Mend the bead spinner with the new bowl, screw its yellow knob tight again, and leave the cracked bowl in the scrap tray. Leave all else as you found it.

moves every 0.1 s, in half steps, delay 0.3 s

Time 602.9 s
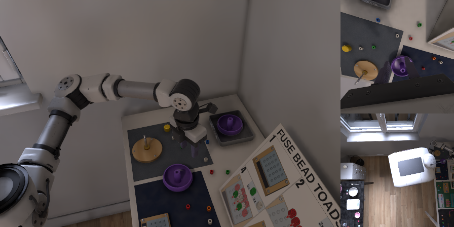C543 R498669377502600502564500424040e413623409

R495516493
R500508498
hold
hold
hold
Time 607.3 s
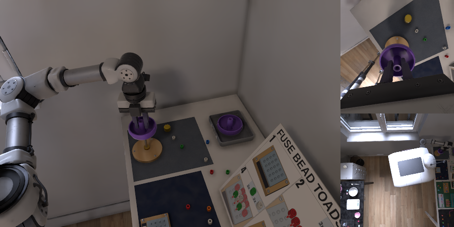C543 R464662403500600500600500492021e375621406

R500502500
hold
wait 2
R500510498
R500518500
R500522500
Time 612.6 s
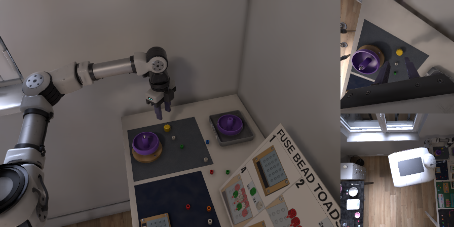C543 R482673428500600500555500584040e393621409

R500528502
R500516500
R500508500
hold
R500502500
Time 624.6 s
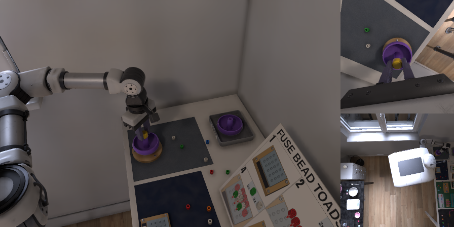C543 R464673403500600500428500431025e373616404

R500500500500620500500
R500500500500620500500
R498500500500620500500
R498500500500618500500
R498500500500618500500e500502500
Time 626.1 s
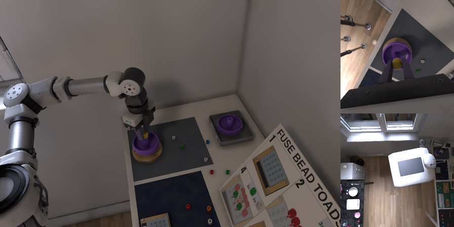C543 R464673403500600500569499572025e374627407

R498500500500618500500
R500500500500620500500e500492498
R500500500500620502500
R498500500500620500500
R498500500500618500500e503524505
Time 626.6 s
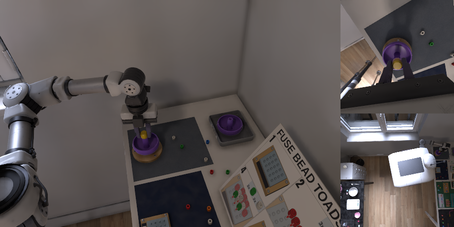C543 R464673403501600500597499477025e374628408

R498500500500610500500
R498500500500596500500
R500500500500562500500
hold
hold
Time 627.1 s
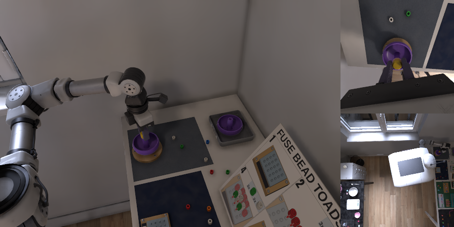C543 R464673403501600500534500406025e375632408

hold
R498500500500498500510
R498500500500492500507
R498500500500462502500
R500500500500426500500
R502500500500398500500
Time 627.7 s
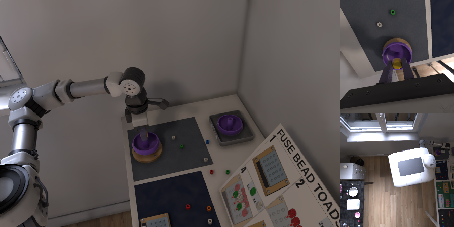C543 R464673403501600500516500401025e375633409

R500500500500386500500
R500500500500382500500
R500500500500382500500
R500500500500382500500
R500500500500380500500
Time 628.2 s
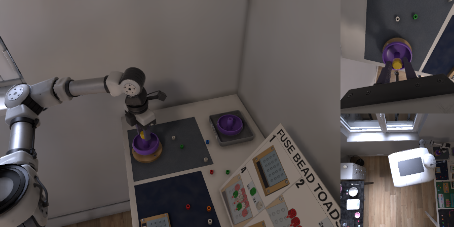C543 R464673403500600500579500438032e374627407

R500500500500380500500
R500498500500380500500
R500498500500382500500
R500500500500382500500
R500500498500380500500e499488496
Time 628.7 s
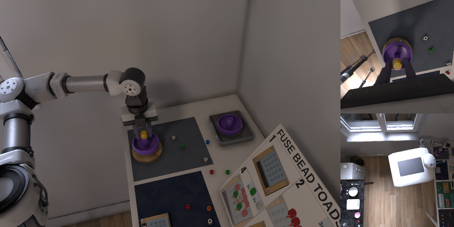C543 R464673403500600500593500536032e373619405

R500500500500380500500
R502500500500382500500e499508504
R500500500500382500500e500500500
R500500500500380500500e502506502
R500500500502380500500e498500500
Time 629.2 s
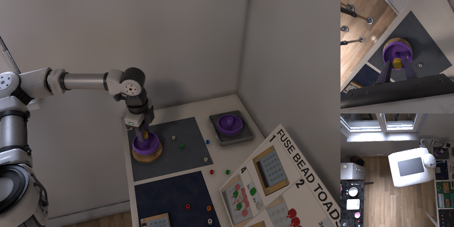C543 R464673403500600500516500599032e373614403

R500500500500380500500e498498500
R500500500500382500500e498504502
R500500502500380500500
R500500500500380500500e500506502
R500500500500380500500e500502500
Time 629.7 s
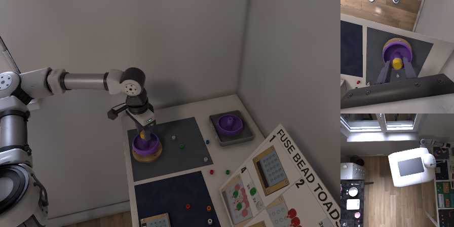C543 R464673403500600500423500564032e373614404

R500500498500382500500e499512504
R500500500502382500500e500500500
R500500500500382500500
R500500500500388500500
R500500500500402500487
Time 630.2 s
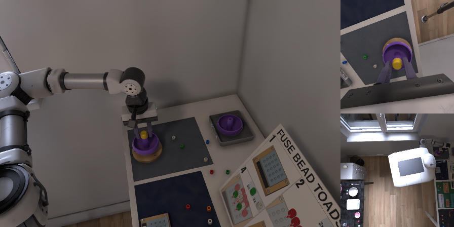C543 R464673403500600500406500467032e373615404

R500500500500440500500
R500500500500484500500
R500500500500536500500e501520508
R500500500500574500500
R500500500500602500500
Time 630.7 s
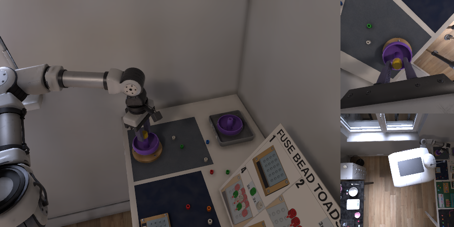C543 R464673403500600500455500411032e373609401

R500500500500614500492
R500500500500618500500
R500500500500618500500
R500500500500620500500e504542513
R500500500500620500500
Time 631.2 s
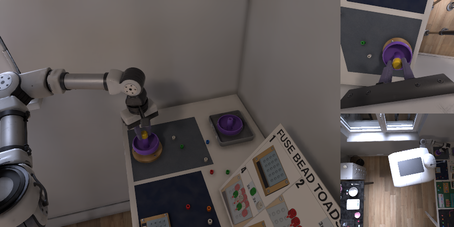C543 R464673404500600500406500465025e373617405

R500500500500620500500
R498500500500618500500
R498500500500618500500
R498500500500620500500e502502500
R498500500500620500500
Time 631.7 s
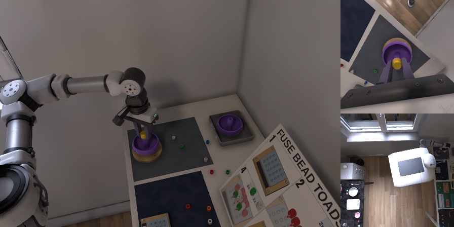C543 R464673403500600500422500563025e374627407

R498500500500620500500
R498500500500620502500e502492498
R498500500500618500500
R498500500500618500500e500502500
R498500500500620500500e500492498
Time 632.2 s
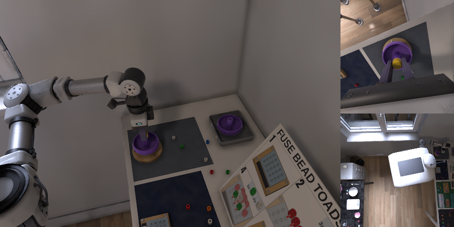C543 R464673403500600500514500599025e374629408

R498500500500620500500
R498500500500620500500e500508502
R500500500500620500500e502500500
R500500500500618500500e498490498
R500500500500618500500
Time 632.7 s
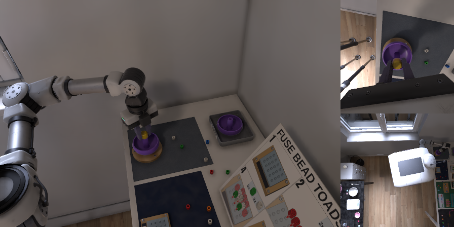C543 R464673403500600500592500538025e374629408

R498500500500620500500e500502500
R500500500500620500500e498490498
R500500500500618500500
R500500500500610500500
R498500500500598500500
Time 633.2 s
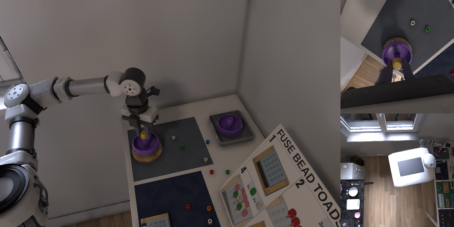C543 R464673403500600500580500440025e374628407

R498500500500562500500
hold
hold
hold
R500500500500498500510
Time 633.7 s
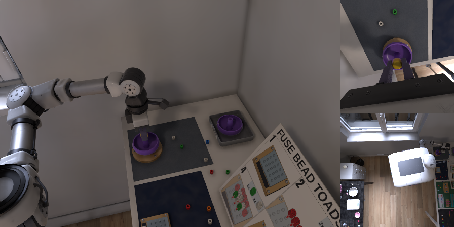C543 R464673403500600500516500401025e375632408

R500500500500492500507
R500500500500460500500
R500500500500424500500
R500500500500398500500
R500500500500388500500
R500500500500382500500
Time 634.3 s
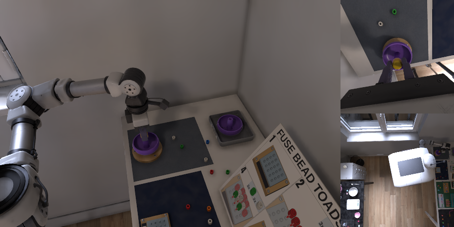C543 R464673404500600500532500405032e375630408

R500500500500380500500
R500500500500380500500e494460489
R500500500500382500500
R500498500500382500500
R500500500500380500500
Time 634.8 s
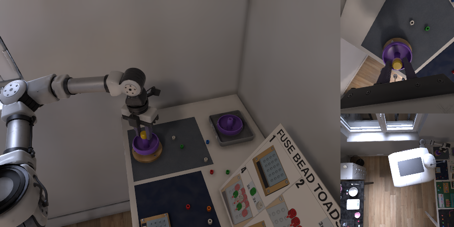C543 R464674403500600500597500475032e374622406

R500500500500380498500e498478491
R500500500500380498500e498494498
R500500500500382500500e496498499
R500500500500382500500e500504502
R500500500500380500500
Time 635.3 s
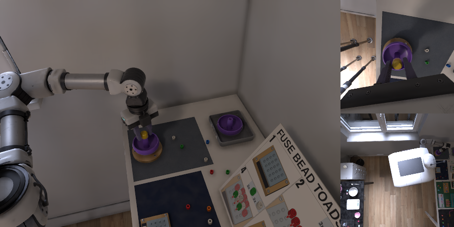C543 R464673403500600500571500571032e373615404

R500500500500380500500e500506502
R500500500500380500500e500502500
R500500500500382500500e502508502
R500500500500382500500e500500500
R500500500500380500500e500498500
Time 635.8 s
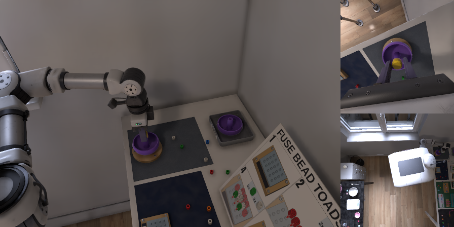C543 R464673403500600500475500597032e373615404

R500500500500380500500e500504502
R500500500500380500500
R500500500500382500500e500498498
R500500500502382500500e500500500
R500500500500380500500e500500500
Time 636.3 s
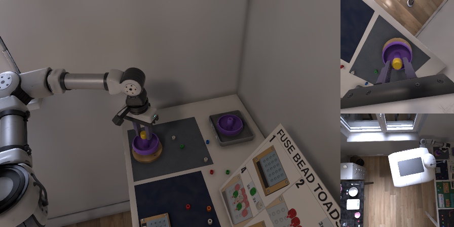C543 R464673403500600500404500528032e373615404

R500500500500382500500e498504502
R500500500500388500500
R500500500500404500487
R500498500500440500500e501484494
R500500500500482500500
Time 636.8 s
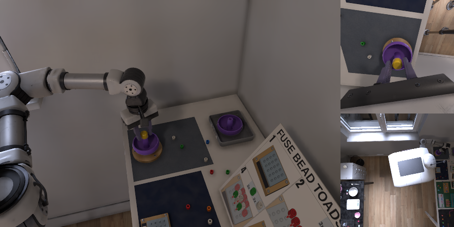C543 R464673403500600500426500432032e373614403

R500500500500534500500
R500500500500576500500
R500500500500602500500
R500500500500614500500
R500500500500618500493
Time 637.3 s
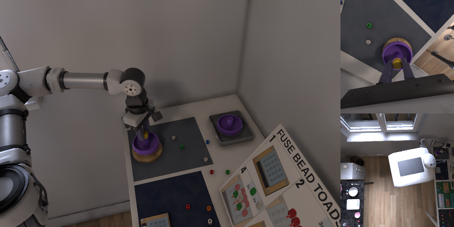C543 R464673404500600500441500419025e373614403

R500500500500620500500
R500500500500620500500e506538511
R500500500500618500500
R498500500500618500500
R498500500500620500500
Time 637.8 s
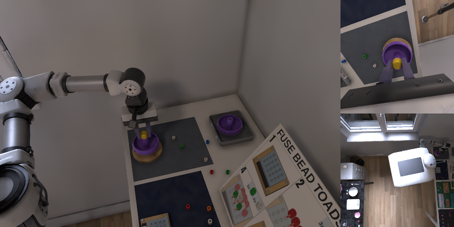C543 R464673403500600500400500506025e374623406

R498500500500620500500e502504500
R498500500500620500500
R498502500500618500500
R498500500500618502500e502490498
R498500500500620500500
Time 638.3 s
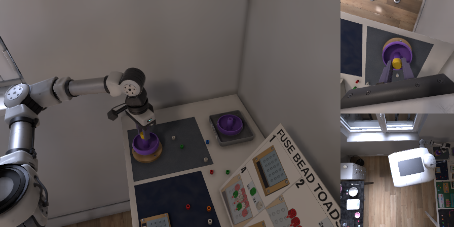C543 R464673403501600500454500589025e374628408

R498500500500620500500
R498500500500620500500e500502500
R498500500500618500500e496488497
R498500500500618500500
R500500500500620500500e498498500
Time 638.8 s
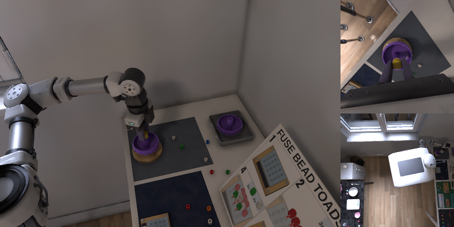C543 R464673403500600500553500585025e374629408

R500500500500620500500e498490498
R500500500500620500500
R498500500500620500500e502512502
R500500500500620500500e500492498
R500500500500618500500
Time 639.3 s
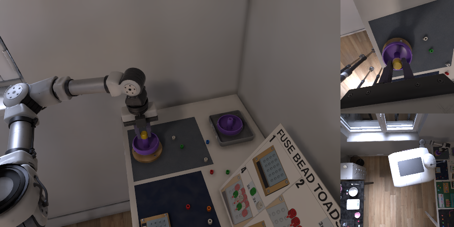C543 R464673403500600500600500498025e374628408

R500500500500618500500
R498500500500610500500
R498502500500596500500
R500502500500562500500
hold
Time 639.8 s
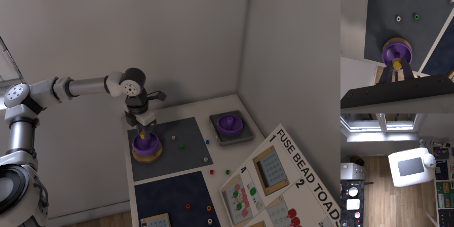C543 R464674403500600500549500413025e375631408

hold
hold
R498500500500500500510
R498500500500500500507
hold
R500500500
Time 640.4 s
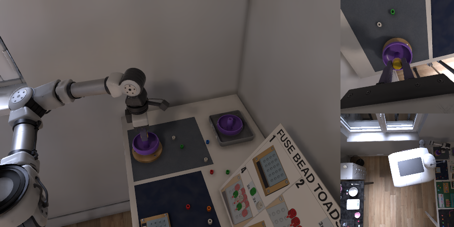C543 R464674403500600500515500401025e375633409

R502500500500480500500
R502500500500444500500
R500500500500412500500
R500500500500394500500
R500500500500386500500e491466492
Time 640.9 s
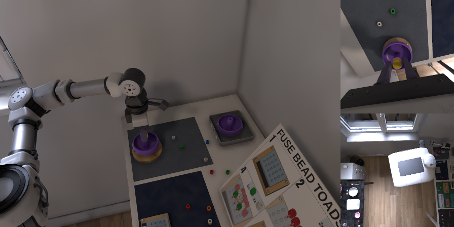C543 R464674403500600500524500403032e375632408

R500500500500384500500
R500500500500384500500
R500500500500384500500
R500500500500382500500
R500498500500382500500
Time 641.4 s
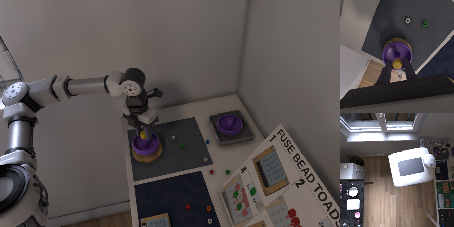C543 R464674403500600500593500462032e374624407

R500500498500384500500
R500500500500384500500
R500500500500384498500e497484493
R500500500500382500500e498494498
R500500500500382500500e500500500
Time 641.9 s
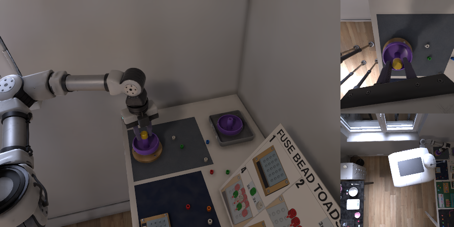C543 R464674403500600500581500559032e373615404

R500500500500384500500e500502500
R500498500500384500500e498494498
R500500500500384500500e500506502
R500500500502382500500
R500502500500382500500e498500500
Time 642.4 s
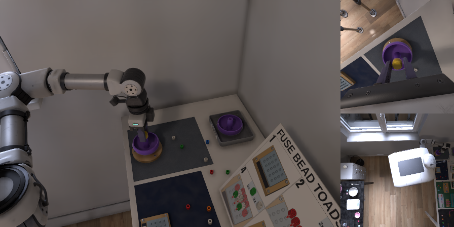C543 R464674403500600500493500600032e373615404

R500498500500382500500e502500500
R500500500500384500500e500500500
R500500500500384500500e500506502
R500500500500384500500
R500500500500388500500e500506502
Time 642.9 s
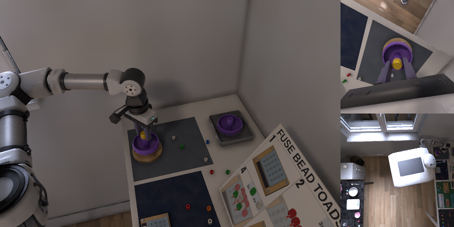C543 R464674403500600500411500546032e373614403

R500500500500396500500e502506502
R500500500500422500500
R500500502500458500500
hold
R500500500
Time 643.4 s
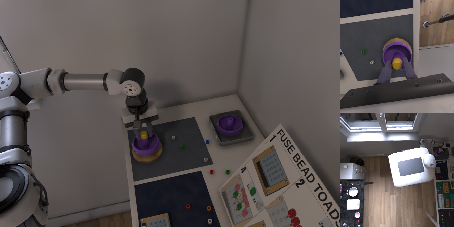C543 R464674403501600500411500454032e373615404

R500500500500502500468
hold
hold
hold
hold
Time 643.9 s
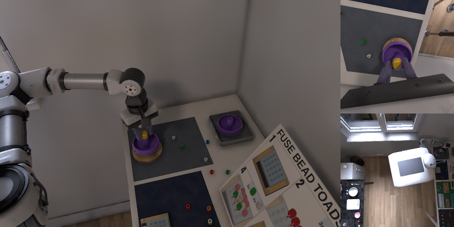C543 R464674403501600500416500445032e373614403

hold
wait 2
R500500500500536500500
R500500500500572500500
R500500500500600500500e502538513
R500500500500608500500
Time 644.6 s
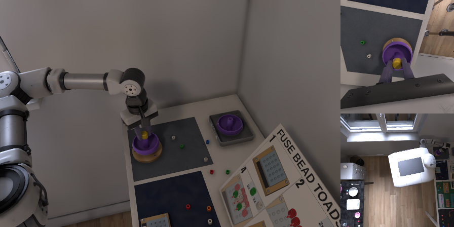C543 R464674404500600500412500452025e373615404

R500500500500614500500
R500500500500614500500
R500500500500614500500
R498500500500614500500
R498500500500614500500
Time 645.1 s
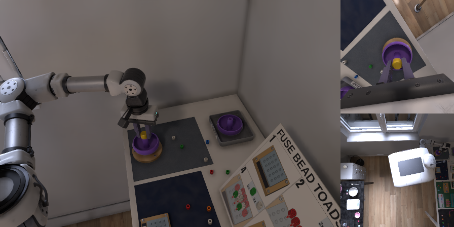C543 R464674403500600500409500542025e374623406

R498500500500614500500e504512503
R498500500500614500500e500500500
R498500500500614500500
R498500500500614500500e500512502
R498500500500614500500e498492498
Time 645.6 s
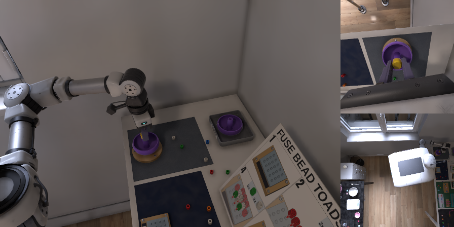C543 R464674403500600500485500599025e374628408

R498500500500614500500
R498500500500614500500
R498500500500614502500e500492498
R498500500500614502500e496488497
R498500500500614500500
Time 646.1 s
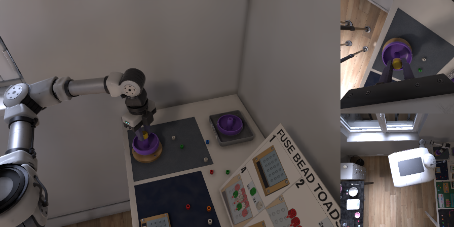C543 R464674403501600500575499567025e374630408

R498500500500614500500e500502500
R500500500500614502500e500488498
R500500500500612502500
R500500500500602500500
R500500500500590500500e500500500
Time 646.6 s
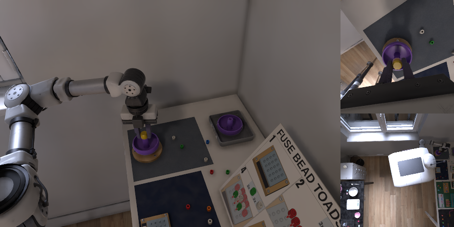C543 R464674403500600500597500474025e374628408

R500500500500578500500e497478495
R500500500500568500500
R500500500500558500500
R500500500500552500500
R500500500500546500500
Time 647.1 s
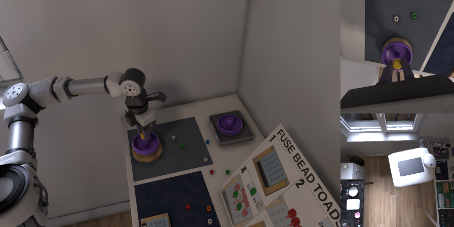C543 R464674403500600500552500415025e374628407

R500500500500538500500
R500500500500526500500
R500500500500516500500
hold
R500500500500504500500
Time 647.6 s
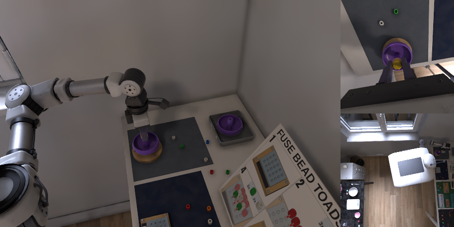C543 R464674403500600500519500402025e374630408

hold
hold
R498500500500502500515
hold
hold
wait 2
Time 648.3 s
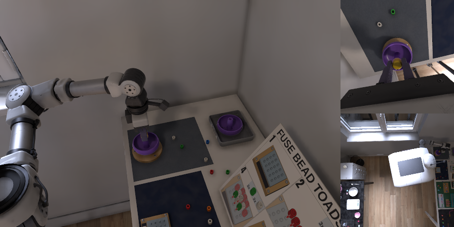C543 R464674403501600500516500401026e374631408

hold
R500490500500500500540
R500472500500500500540
R500444500500500500540
R500414500500500500532
R500396500
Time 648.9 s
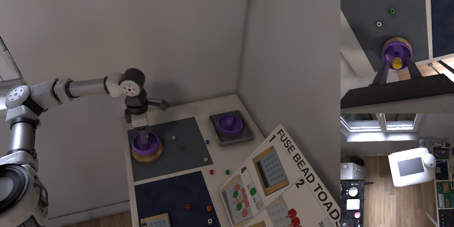C543 R464673403500600500515500401061e375630408

R500392498
R500408498
R500430500e510458490
R500458500
R500480500
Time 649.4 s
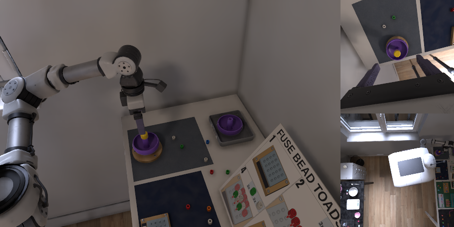C543 R464650403500600500516500401100e378618406

hold
hold
hold
hold
hold
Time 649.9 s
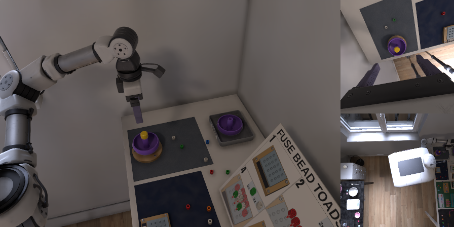C543 R464642403500600500516500401100e378614405

hold
hold
hold
hold
hold
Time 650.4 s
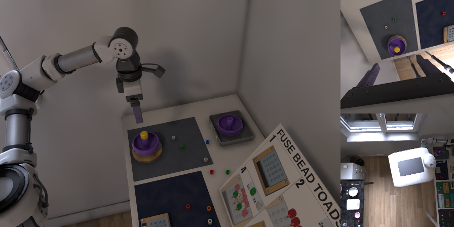C543 R464642403500600500516500401100e378614405

hold
